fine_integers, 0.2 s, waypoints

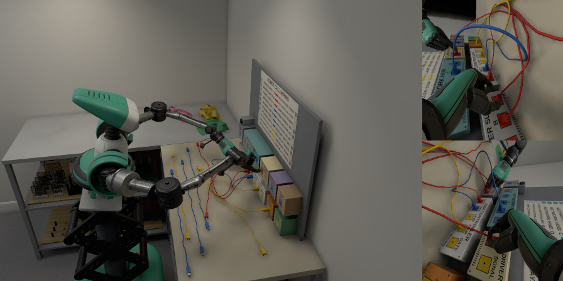R 709 -157 169, 69 -2 -72, 2 100 0, 2, tips 8 31 124, 17 53 126, 7 45 63, -10 43 56, -22 42 51. L 700 122 58, 70 0 -71, 0 100 0, 17, tips 15 -25 125, 15 -70 125, 6 -43 74, -10 -40 66, -22 -39 59. Base. Camera 248 -1470 1091, 17 86 -48, 98 -19 -1
70919,-15666,16887,258,23780,-149,239,842,3146,12429,1723,5292,12597,658,4478,6308,-1020,4322,5608,-2191,4189,5105,70016,12244,5796,25,23664,-19,1679,1517,-2464,12468,1501,-6981,12522,633,-4305,7390,-979,-4025,6566,-2168,-3935,5932,0,0,0

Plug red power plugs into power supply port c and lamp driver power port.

70305,-15353,16828,755,23765,-353,46,1741,5856,11475,2073,3002,11550,656,4480,6299,-1077,4372,5545,-2119,4110,5177,70151,12289,5686,21,23680,-25,1647,1535,-2467,12472,1503,-7015,12490,639,-4340,7348,-984,-4021,6552,-2121,-3940,5864,18,2,5
